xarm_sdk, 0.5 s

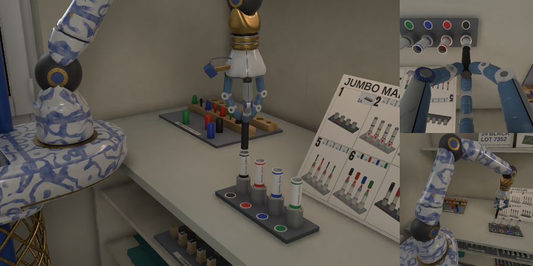R 351 -365 204, 5 1 -100, 53 85 4, 12, tips 0 -14 146, 12 6 146, -12 7 146. Base. Camera -291 -1138 522, 53 78 -34, 83 -56 -1
arm.set_servo_cartesian([351.5, -365.4, 203.6, 177.9, 1.8, 148.1])
arm.set_gripper_position(69)
arm.move_thumb(0.0, -13.8, 145.7)
arm.move_index(11.7, 6.1, 146.1)
arm.move_middle(-12.4, 7.1, 145.6)
base.move(0.0, 0.0, 0.0)

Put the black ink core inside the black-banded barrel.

arm.set_servo_cartesian([351.4, -363.8, 179.0, 178.8, 2.2, 148.2])
arm.set_gripper_position(0)
arm.move_thumb(0.0, -4.4, 141.3)
arm.move_index(-0.5, -1.6, 139.1)
arm.move_middle(-1.2, 0.3, 139.5)
base.move(0.2, -0.1, 0.0)
